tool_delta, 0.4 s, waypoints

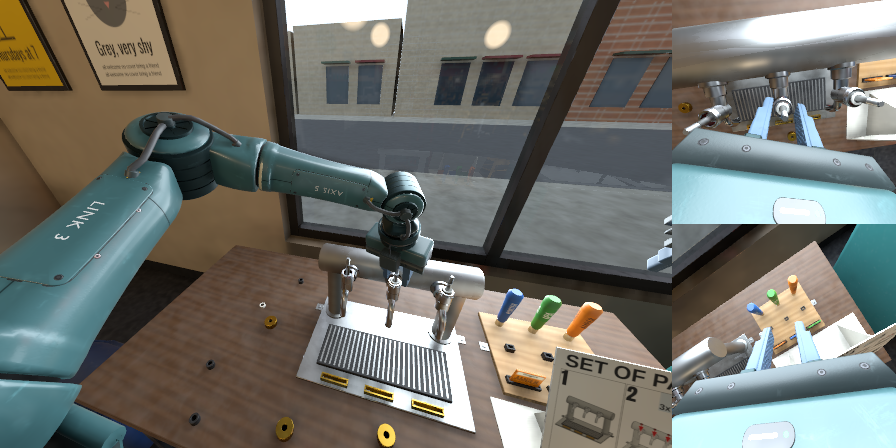R 513 227 255, 31 85 42, 82 -1 -58, 31. L 129 337 356, 15 96 22, 81 0 -58, 31. Base. Head 15 30. Camera 607, 0 51 86, 100 0 0

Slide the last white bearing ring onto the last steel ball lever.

L507500473 B500500500
